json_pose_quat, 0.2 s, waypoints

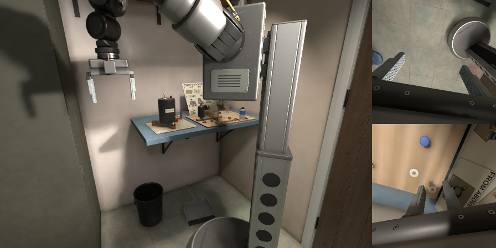R 224 -794 86, 0 0 -100, 98 -19 0, 34. L 401 300 282, 0 0 -100, -73 -69 0, 110. Base. Camera -37 750 356, 36 -89 -28, -93 -37 -3
{"right": {"position": [0.224, -0.794, 0.086], "rotation": [0.002, -0.773, -0.634, 0.000], "gripper": 0.034}, "left": {"position": [0.401, 0.300, 0.282], "rotation": [0.002, 0.918, -0.397, 0.001], "gripper": 0.110}, "base": [0.000, 0.000, 0.000]}

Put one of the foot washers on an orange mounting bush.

{"right": {"position": [0.212, -0.815, 0.068], "rotation": [0.000, -0.625, -0.781, -0.001]}, "left": {"position": [0.401, 0.300, 0.283]}}
